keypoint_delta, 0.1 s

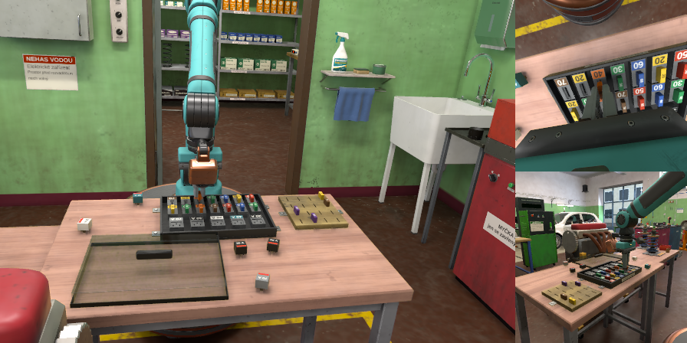R -125 479 1065, 0 100 1, 98 0 21, 7. Camera 532, 2 36 93, 100 -7 0

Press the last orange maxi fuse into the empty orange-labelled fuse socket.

R502511497505500505491501503
